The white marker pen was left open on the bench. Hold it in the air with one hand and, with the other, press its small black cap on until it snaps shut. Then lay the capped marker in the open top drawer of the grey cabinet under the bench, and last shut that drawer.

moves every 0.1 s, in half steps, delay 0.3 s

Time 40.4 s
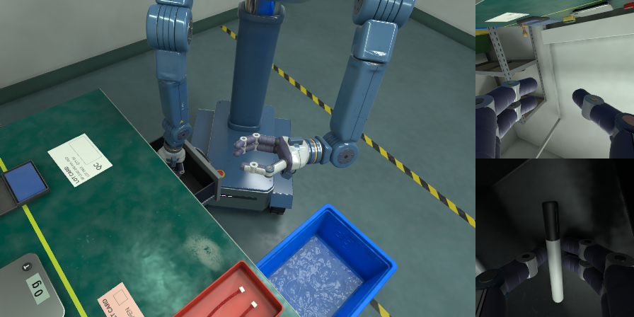C551 R463738419480597490593522528016t500483645i512516645m488516646e475599433 L519637364402497481519480404040t500529646i512472647m488472647e582566416

R495422509t500498500i500502501m500503501
R497404512500496502500
R503392525499480510500i500499500
R511388544498460518500
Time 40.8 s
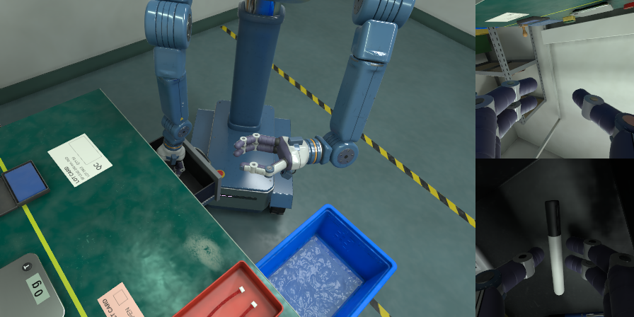C551 R463731419480597489593522528025t500479645i512521646m488520646e475590429 L519638364402497481519480404040t500529646i512472647m488472647e582566416

R522398567495438526500
R532416588492424531500
R546448606490422529500
R555484611487430521500
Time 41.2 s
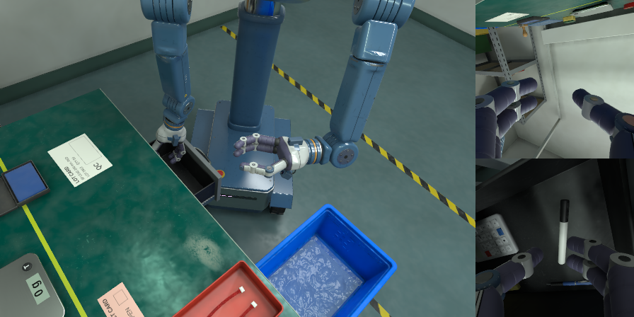C551 R464709423476596483584529546026t500478645i512521647m488521647e480571425 L519638364402497481519480404040t500529646i512472647m488472647e582566416

R558524606480450514500
R552550591473476507500
R533558562468500502500
R514550534468516500500
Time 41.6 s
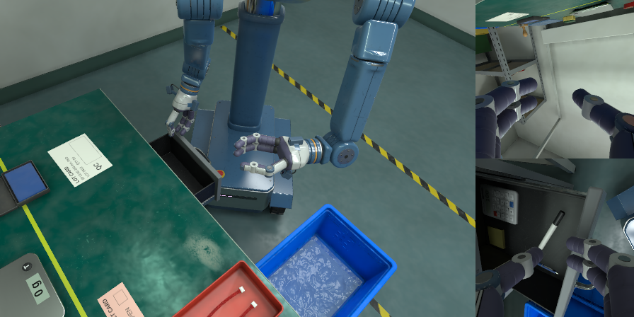C551 R475700444474589462544546577026t500478645i512521647m488521647e497584429 L519637365402497481519480404040t500529646i512472647m488472647e582566416

R502530514480514500500
R499510506
hold
R500500502500500500500
